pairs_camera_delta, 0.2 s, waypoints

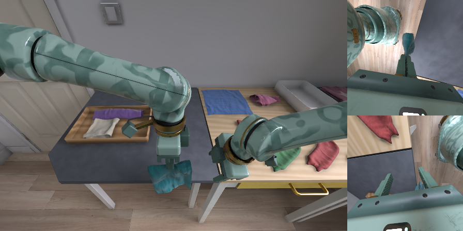R 132 159 446, -17 56 81, 3 83 -56, 70. L -10 128 377, 0 83 56, 1 -56 83, 3. Base. Head 0 42. Camera 502, 0 -74 -67

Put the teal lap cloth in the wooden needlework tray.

R: position x=+0 y=+0 z=+0 | L: position x=+1 y=+11 z=+5 rotation rx=-1.5 ry=-0.7 rz=-0.7 grip=-3 | base forward=+0 left=+0 turn_left=+0.0
